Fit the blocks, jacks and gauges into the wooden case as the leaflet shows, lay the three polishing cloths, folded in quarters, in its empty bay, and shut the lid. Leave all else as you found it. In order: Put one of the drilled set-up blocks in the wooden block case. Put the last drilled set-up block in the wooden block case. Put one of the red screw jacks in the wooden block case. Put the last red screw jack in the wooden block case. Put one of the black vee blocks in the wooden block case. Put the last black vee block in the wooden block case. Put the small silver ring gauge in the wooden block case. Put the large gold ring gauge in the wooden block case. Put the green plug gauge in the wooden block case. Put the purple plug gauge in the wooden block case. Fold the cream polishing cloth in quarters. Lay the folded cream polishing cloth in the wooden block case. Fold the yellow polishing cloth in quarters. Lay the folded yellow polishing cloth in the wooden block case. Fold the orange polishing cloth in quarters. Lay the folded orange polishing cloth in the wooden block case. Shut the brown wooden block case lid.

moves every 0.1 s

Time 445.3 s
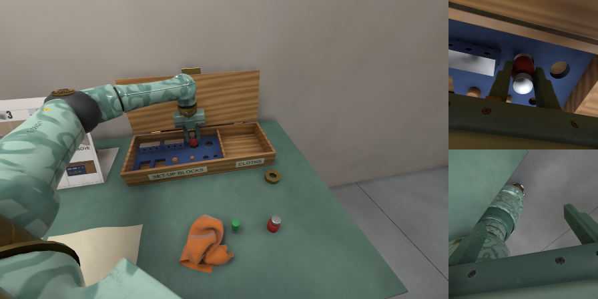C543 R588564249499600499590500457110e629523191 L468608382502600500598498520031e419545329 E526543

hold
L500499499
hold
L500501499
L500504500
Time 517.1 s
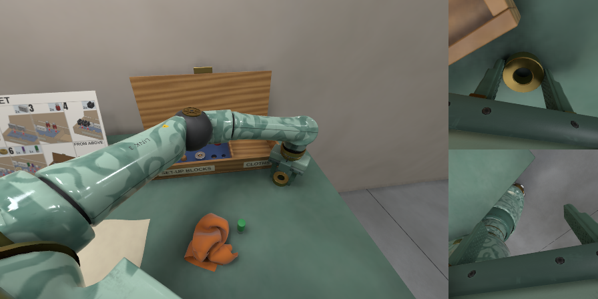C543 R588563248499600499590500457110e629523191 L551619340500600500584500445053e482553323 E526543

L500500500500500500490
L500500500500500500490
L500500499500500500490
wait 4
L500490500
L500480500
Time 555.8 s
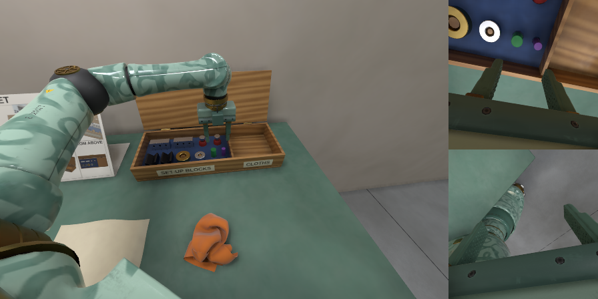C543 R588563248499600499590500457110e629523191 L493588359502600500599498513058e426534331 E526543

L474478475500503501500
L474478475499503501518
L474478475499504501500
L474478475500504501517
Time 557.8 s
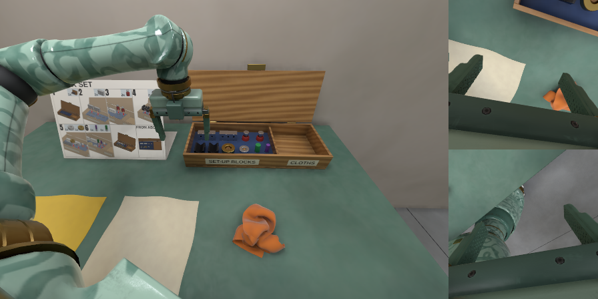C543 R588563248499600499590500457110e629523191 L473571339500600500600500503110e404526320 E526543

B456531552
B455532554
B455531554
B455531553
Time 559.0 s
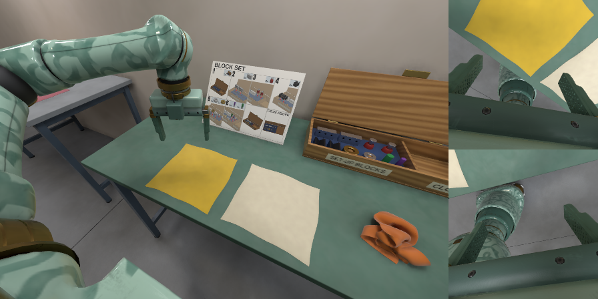C543 R588563248500600499590500457110e630523191 L473571339500600501600500503110e405526321 E526543

B493506509
hold
hold
hold
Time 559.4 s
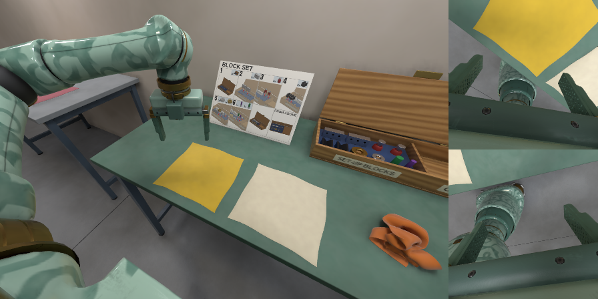C543 R588563248499600499590500457110e629523191 L473571339500600500600500503110e404526321 E526543

hold
hold
hold
E499500
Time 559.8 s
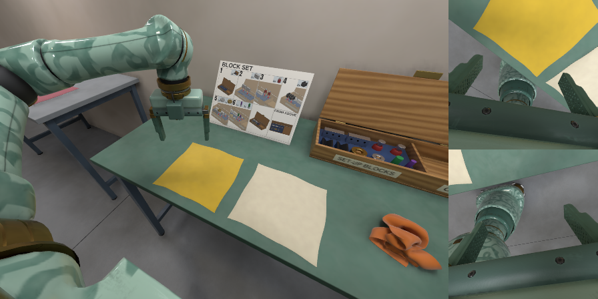C543 R588563248499600499590500457110e629523191 L473571339500600500600500503110e404526321 E526543

E484500
E456500
E426500
E411500
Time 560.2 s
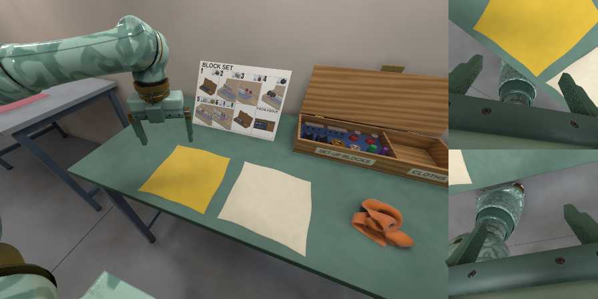C543 R585563261499600499596500470110e634523210 L457571333500600500598500518110e392526306 E517543

E417500
E443500
hold
hold
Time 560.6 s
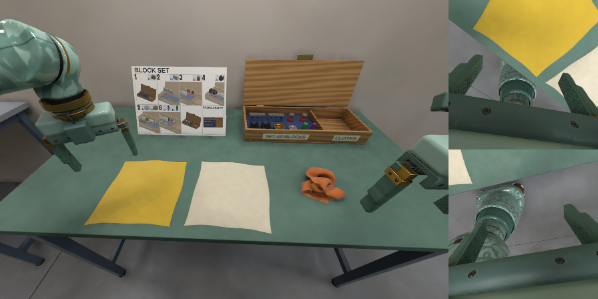C543 R572563284500600499600500499110e634523249 L430571317499600500589500545110e375526272 E501543

hold
hold
hold
hold
R495504505500495500500 L506504501500507500500
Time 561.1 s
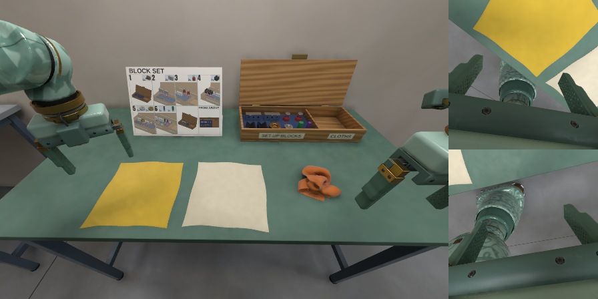C543 R571563285500600499600500501110e633523251 L429571316499600500589500546110e375526270 E500543

R489509510500490500495 L513508503500515500495
R487512512500487500500 L516509504500518500500
R487512512500487500497 L516509504500518500497
R487511511501488500500 L515508503500517499500
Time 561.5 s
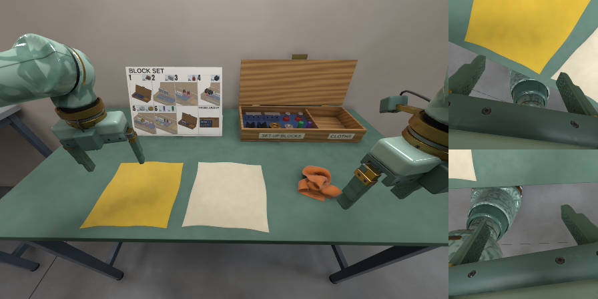C543 R566568290500600498598500520103e630522258 L436575318499600500598501520103e378528275 E500543

R487510511501488501497 L515509504500517499500
R487510512500488501500 L515509504500517500500
R487511512500488500500 L516509504500518500495
R487511511501487500500 L515509503500518500500
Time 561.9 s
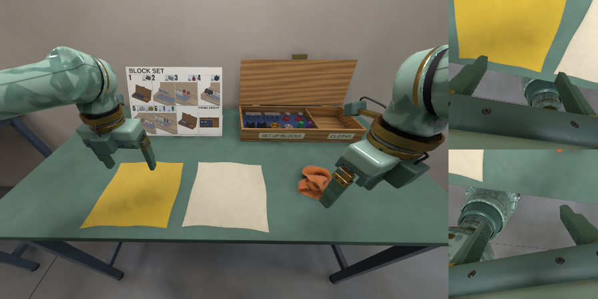C543 R560573296501600499593500537100e627522266 L442579320499600500600501494098e382531280 E500543

R487511511501487501495 L515509503500517500500
R487511511500488501500 L515509503500517499500
R487511512500488500500 L515509504500517499495
R487511512501488500500 L515509504500517500500
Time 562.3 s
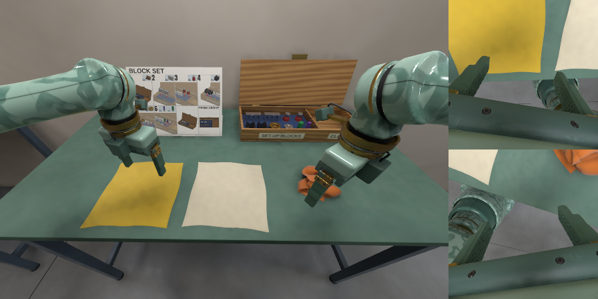C543 R555578301501600499584500554095e622524274 L449583322500600500595500469093e386534285 E500543

R487510511501488500495 L516509503500518500500
R488510511501488501500 L515509503500518500500
R487511512500488501500 L515509504500517500495
R487511511500488500500 L515509504500517499500
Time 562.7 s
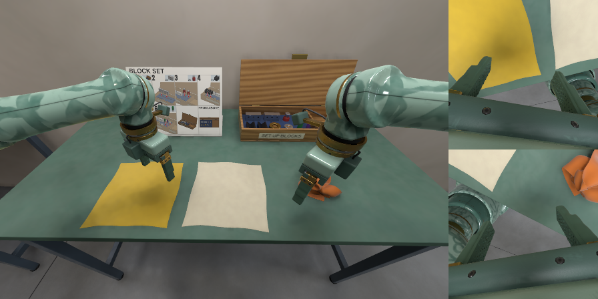C543 R549583306500600499573501569090e617528281 L455587323499600500583500444088e391538290 E500543

R487511511501488500495 L515509504500518499500
R487511512501488500500 L515508503500517500500
R487511512501487500500 L516508503500517500495
R487511511500487500500 L515509503500517500500e513515508
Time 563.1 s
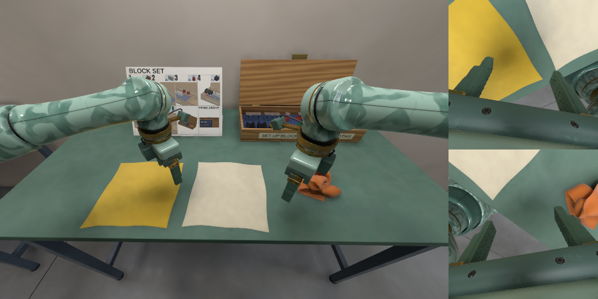C543 R544589311501600499558500581085e612531287 L462591325499600500566500425083e397542294 E500543

R487510511500488501495 L515509503500517499500
R487510511501488501500 L515509503500518499500
R488511512501488500500 L515509504501518500495
R488511511501488500500 L515509503501517500500
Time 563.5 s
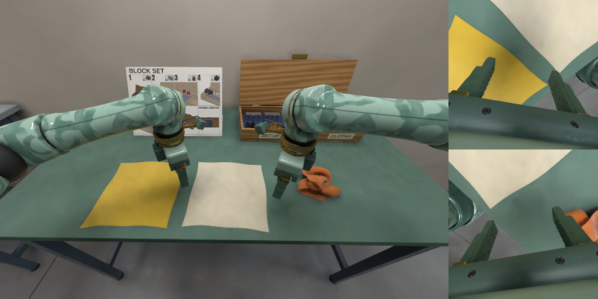C543 R538593317501600499542500591080e606536292 L469595327500600500543500410078e403548297 E500543

R487511512501488500495 L515509504500517500500
R487511512500488500500 L516509503500517500500
R487511511500488500500 L516509504500517500495
R487511511501488501500 L515509503500518499500
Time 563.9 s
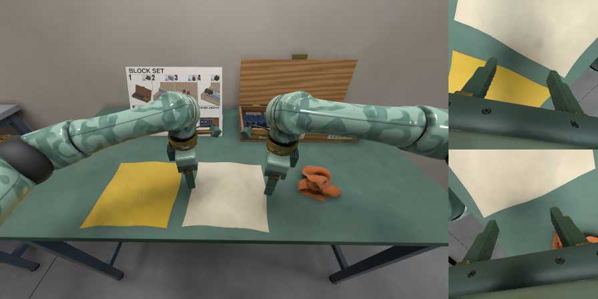C543 R533599322501600499525501597075e600541296 L475600329500600499518500402073e410553300 E500543

R487511511501488501495 L514509503500518499500
R487510511501488500500 L515509503500517500500
R488511511501488500500 L515509503500516500500
R493515507 L509514502501510500500
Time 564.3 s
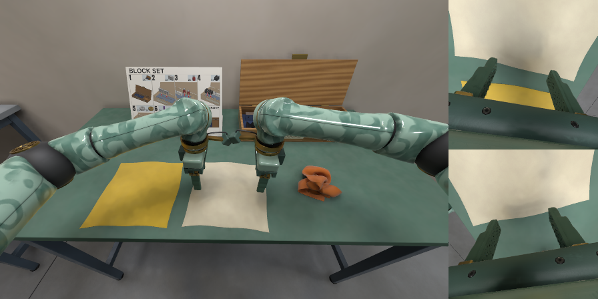C543 R528604327500600500508500600070e594546299 L482604330500600499494499400073e416558301 E500543

R498518502500498500500 L502518500501503500497
R499520500 L500520499e501519495
R499521499 L500520499
R500521500 L500521499
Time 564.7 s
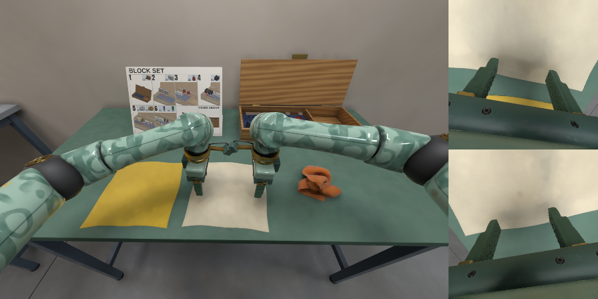C543 R527613327501600499507501600070e593552299 L482613330500600500493500400070e417565300 E500543

R501519500 L500519499
R500511499 L500511499
L500503500
hold
hold
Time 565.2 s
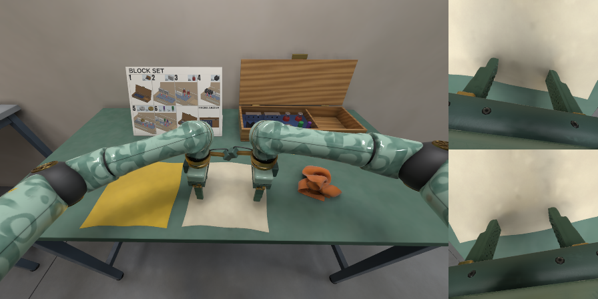C543 R527617327500600500507500600070e593555298 L482617330500600500493500400070e418568298 E500543

L500500499
hold
L499500499
R500499499
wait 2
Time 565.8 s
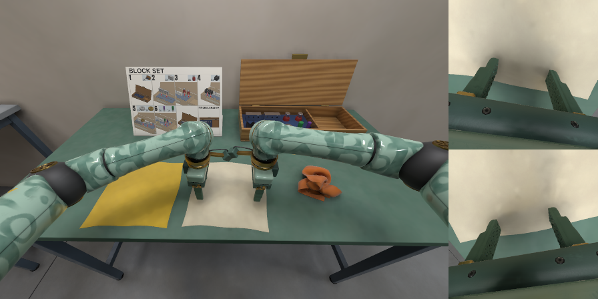C543 R527617326500600500507500600070e593555298 L481617330500600500493500400070e417568298 E500543

R500501500 L500501499
R500503500 L500503499
R499504499500500501500 L500504499
R499504500 L500503500
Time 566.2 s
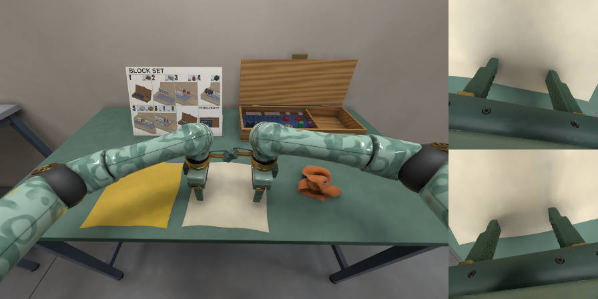C543 R527618326500600500507500600070e593556298 L481619330500600500493500400070e417569298 E500543

R500504500 L500503500
R500504500 L500504500500501499500
R500504500 L500504499
R500504500 L500504499499500500500
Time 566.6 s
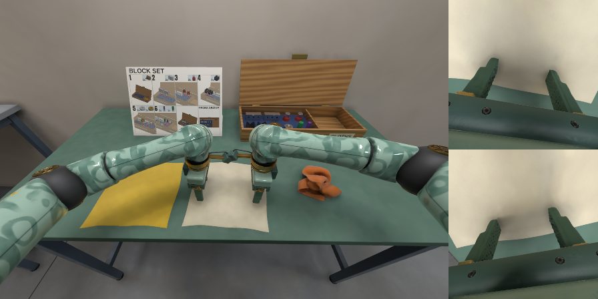C543 R527620327500600500507500600070e593557298 L481620330501600501492501400070e417570298 E500543

hold
R500501500
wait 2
R500500500
R500501500 L500503499
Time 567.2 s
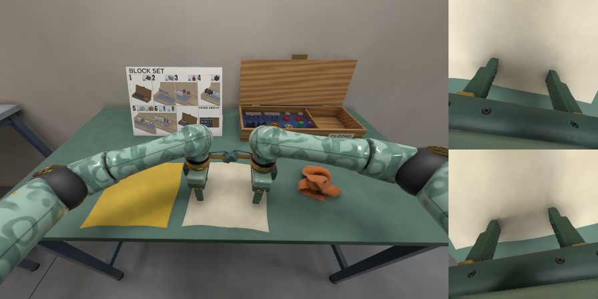C543 R527621327500600500507500600070e593558298 L481620331500600501493501400069e417570298 E500543

R500502500 L500502499
R500502500
R500501500
hold
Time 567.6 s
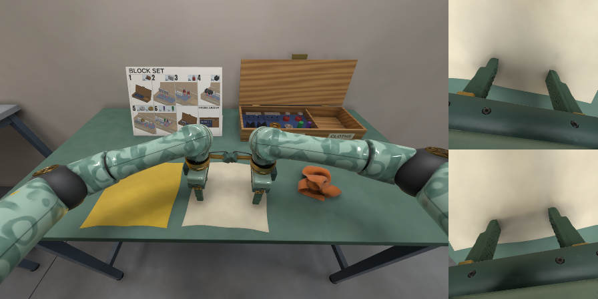C543 R527622327500600500507500600070e593559298 L481620331500600500493500400069e417570298 E500543

hold
R500500500
R500501500
R500502500
hold
R500502500
hold
R500502500501500500500
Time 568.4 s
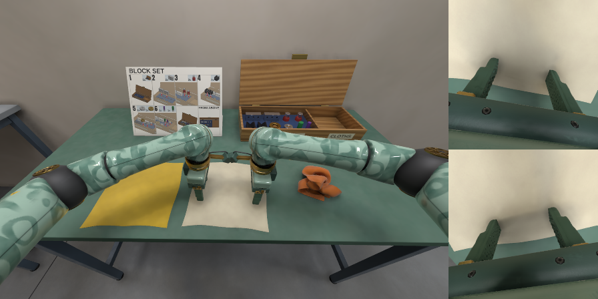C543 R527622327500600499507501600070e593559298 L481620331500600500493500400070e417570298 E500543

hold
hold
R500502500500500500490 L500502499499500500492
R500502500500500500490
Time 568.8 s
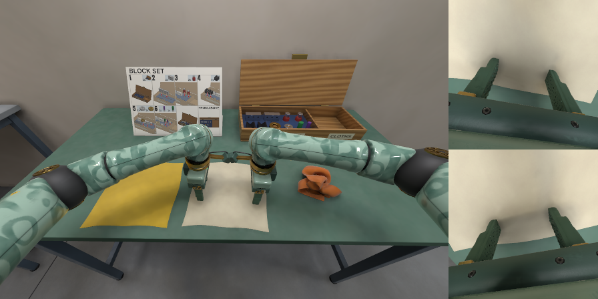C543 R527622327500600500507500600060e593559298 L481620331500600500493500400062e417570298 E500543

hold
R500502500501500500503
R500502500501500500495 L500502499499500500493
hold
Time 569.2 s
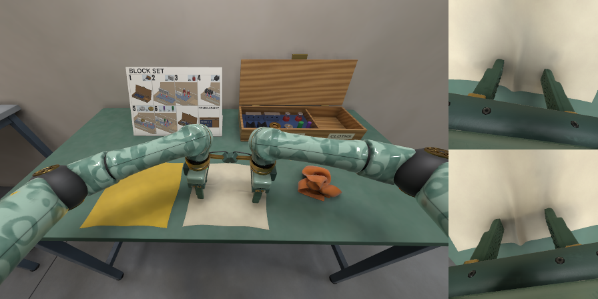C543 R527622327500600500507500600055e593559298 L481620331500600500493500400055e417570298 E500543

hold
hold
R501502500500500500492 L500502498499500500493
hold
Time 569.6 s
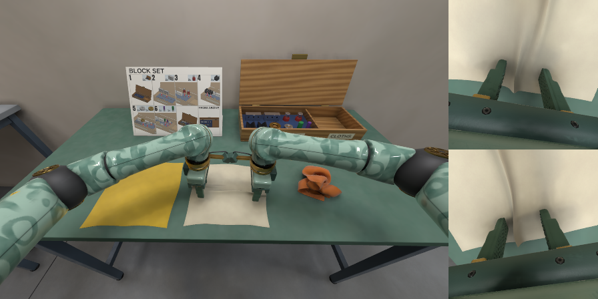C543 R527622327500600499507501600047e593559298 L482620330500600500492500400048e417570298 E500543

L500502499
R500502500501500500493 L500502499499500500493
hold
hold
